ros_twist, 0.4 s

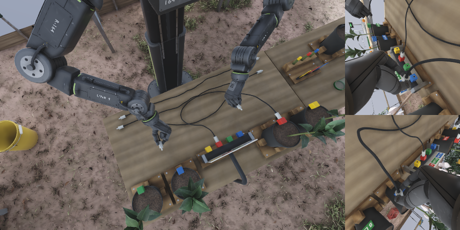R 452 -268 155, 66 -45 -61, 23 89 -40, 2, tips 12 29 104, 15 51 105, 6 38 53, -9 36 47, -18 35 43. L 442 100 150, 68 27 -69, -22 96 16, 3, tips 13 -28 104, 13 -50 105, 6 -38 53, -9 -36 47, -18 -35 43. Base. Camera 548 -242 809, -26 10 -96, 42 91 -2

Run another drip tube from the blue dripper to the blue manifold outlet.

right_twist: {linear: {x: 0.068, y: 0.047, z: -0.007}, angular: {x: -0.10, y: 0.11, z: 0.39}}
right_gripper: {position: 0.000}
right_thumb: {thumb_x: 0.000, thumb_y: 0.000, thumb_z: 0.000}
right_index: {index_x: 0.000, index_y: 0.000, index_z: 0.000}
right_middle: {middle_x: 0.000, middle_y: 0.000, middle_z: 0.000}
right_ring: {ring_x: 0.000, ring_y: 0.000, ring_z: 0.000}
right_little: {little_x: 0.000, little_y: 0.000, little_z: 0.000}
left_twist: {linear: {x: 0.055, y: -0.038, z: -0.121}, angular: {x: 0.05, y: 0.04, z: -0.36}}
left_gripper: {position: 0.000}
left_thumb: {thumb_x: 0.000, thumb_y: 0.000, thumb_z: 0.000}
left_index: {index_x: 0.000, index_y: 0.000, index_z: 0.000}
left_middle: {middle_x: 0.000, middle_y: 0.000, middle_z: 0.000}
left_ring: {ring_x: 0.000, ring_y: 0.000, ring_z: 0.000}
left_little: {little_x: 0.000, little_y: 0.000, little_z: 0.000}
cmd_vel: {linear: {x: 0.000, y: 0.000}, angular: {z: 0.000}}
